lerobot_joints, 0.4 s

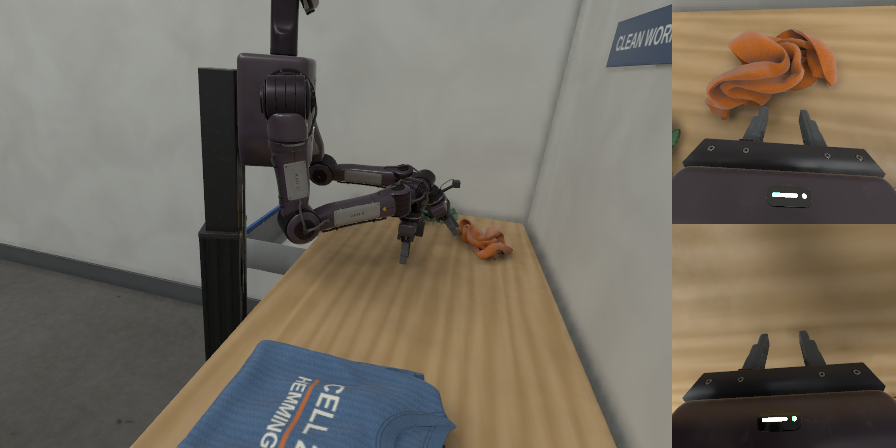R joints 3 -6 -19 97 -23 -103 -117, 432 -47 851, 0 -1 -100, 36 93 -1, 44. L joints 19 13 -20 81 -14 -54 15, 659 159 870, 64 -7 -77, -30 -94 -16, 44. Torso joints 800. Base. Camera 112 -1152 1372, 9 93 -36, 100 -7 7
{"right_j1.pos": 3.4, "right_j2.pos": -6.2, "right_j3.pos": -19.0, "right_j4.pos": 96.8, "right_j5.pos": -23.0, "right_j6.pos": -103.0, "right_j7.pos": -117.1, "right_grip.pos": 40, "left_j1.pos": 18.9, "left_j2.pos": 12.9, "left_j3.pos": -19.5, "left_j4.pos": 80.5, "left_j5.pos": -14.0, "left_j6.pos": -54.0, "left_j7.pos": 15.0, "left_grip.pos": 40, "t1.pos": 800.1, "forward.pos": 0.0, "left.pos": 0.0, "turn_left.pos": 0.0}

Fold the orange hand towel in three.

{"right_j1.pos": 3.4, "right_j2.pos": -6.3, "right_j3.pos": -18.9, "right_j4.pos": 96.8, "right_j5.pos": -23.0, "right_j6.pos": -103.1, "right_j7.pos": -117.1, "right_grip.pos": 40, "left_j1.pos": 19.1, "left_j2.pos": 16.9, "left_j3.pos": -20.3, "left_j4.pos": 79.9, "left_j5.pos": -31.9, "left_j6.pos": -36.7, "left_j7.pos": 35.1, "left_grip.pos": 40, "t1.pos": 799.6, "forward.pos": -0.2, "left.pos": 0.2, "turn_left.pos": 0.0}
